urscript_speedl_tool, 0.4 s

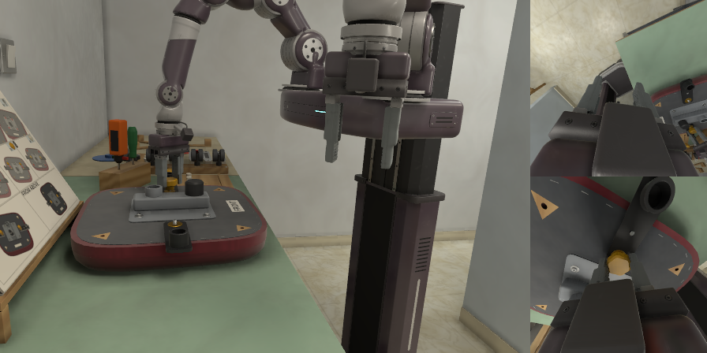R -238 259 1002, 0 100 0, 61 0 80, 39. L 122 83 491, 0 100 0, -93 0 37, 58. Base. Camera 1156, 1 23 97, 100 -4 0

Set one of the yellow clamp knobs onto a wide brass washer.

speedl(in_tool([0.000, 0.000, 0.001, 0.00, 0.00, 2.24]), a=5) # right
rq_move(166) # right
speedl(in_tool([0.001, 0.000, 0.000, 0.00, 0.00, 0.00]), a=5) # left
rq_move(98) # left
set_base([0.000, 0.000, 0.000])
